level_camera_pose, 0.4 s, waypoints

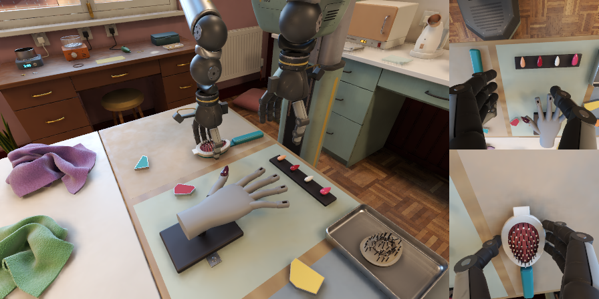R -56 431 585, -2 100 2, -43 -3 90, 72, tips 0 -46 144, 23 38 146, 0 43 147, -23 40 147. L 135 319 508, -2 100 1, 42 2 -91, 92, tips 0 55 145, 23 -54 146, 0 -55 147, -23 -54 147. Base. Camera 1252, -2 61 79, 100 3 0
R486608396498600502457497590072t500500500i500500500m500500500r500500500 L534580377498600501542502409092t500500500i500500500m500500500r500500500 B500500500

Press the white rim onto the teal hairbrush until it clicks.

R486606396498600502458497591081t500495500i500506500m500506500r500506500 L534580377498600501542502409093
